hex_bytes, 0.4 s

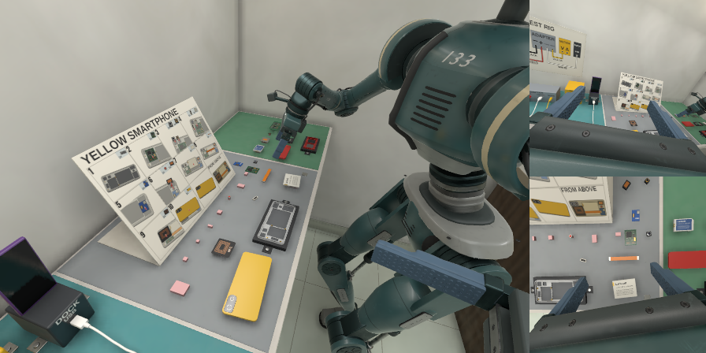R 67 402 751, -33 94 5, 12 -1 99, 110. L 82 177 89, -84 7 54, 54 -5 84, 110. Base. Camera 546, 3 58 82, 100 -6 0

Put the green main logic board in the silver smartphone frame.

82683285E8008008005D1800800800800800800000800800800
